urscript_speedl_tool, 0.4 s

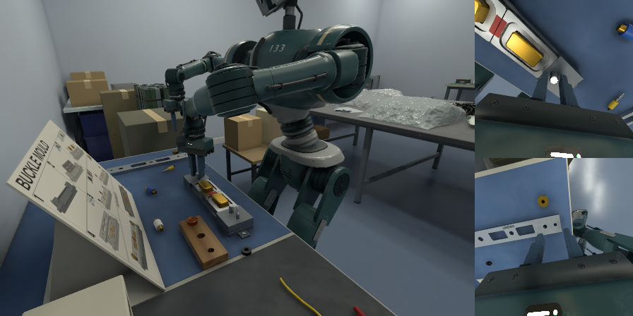R -250 255 1038, 0 100 0, 84 0 54, 37. L -139 335 738, -1 100 -1, -87 0 50, 22. Base. Camera 1188, -1 36 93, 100 3 0

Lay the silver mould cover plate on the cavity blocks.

speedl(in_tool([-0.006, -0.069, 0.009, 0.00, 0.00, -0.71]), a=5) # right
rq_move(65) # right
speedl(in_tool([0.064, -0.056, -0.119, 0.00, 0.00, 0.00]), a=5) # left
rq_move(205) # left
set_base([0.000, 0.000, 0.000])
